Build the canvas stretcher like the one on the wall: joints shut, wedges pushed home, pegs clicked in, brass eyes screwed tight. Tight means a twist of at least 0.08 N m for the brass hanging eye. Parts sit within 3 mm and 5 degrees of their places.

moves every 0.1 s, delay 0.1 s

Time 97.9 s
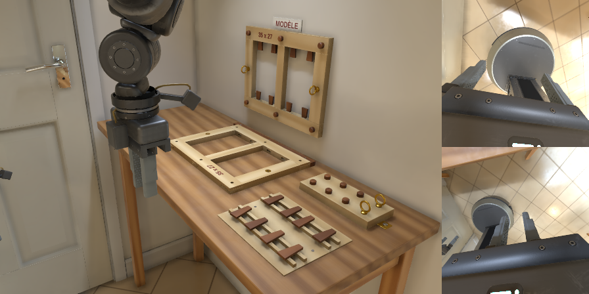C524 R471576384500600500557500418029e478486331 L343659467518598495559485421110e290548446

B562501506
B566501506
B569500504
B569500503
B568500505
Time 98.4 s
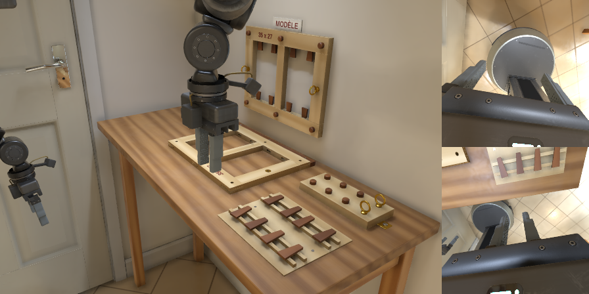C524 R498576407500600500559500419029e507486354 L369659488518598495560485422110e317548466

B563501506
B559500504
B550500503
B540500502
B528500503
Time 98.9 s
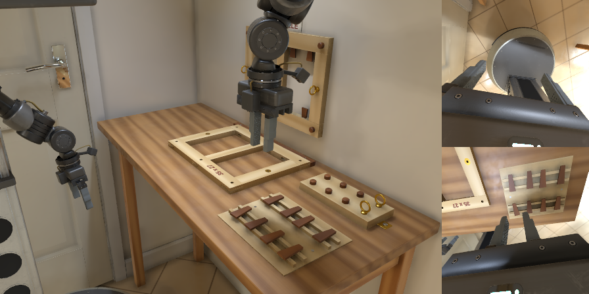C524 R523577428500600499560500420029e530486374 L392659507517598495562485423110e338548483

B517500501
hold
hold
hold
hold
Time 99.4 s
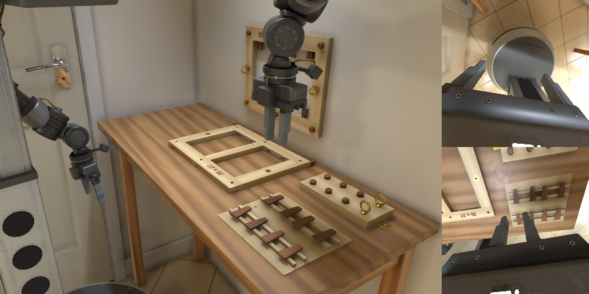C524 R527576432500600500560500420029e534486377 L396659510518598495562485423110e342548485

hold
hold
hold
hold
hold
